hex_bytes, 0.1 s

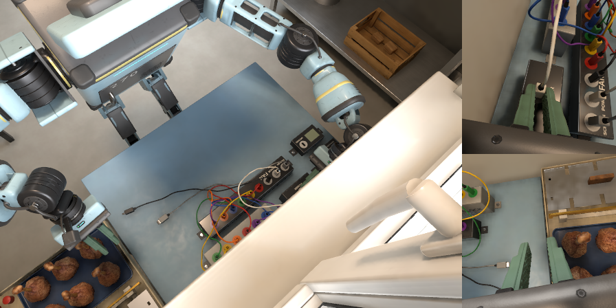R -271 794 95, 41 82 -40, -69 0 -72, 23. L 250 907 276, -55 69 -47, -65 1 76, 12. Base. Camera 991, 2 92 39, 100 -3 0

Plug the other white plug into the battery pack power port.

800800800800800800CB08248007DC800800800FFF800800800
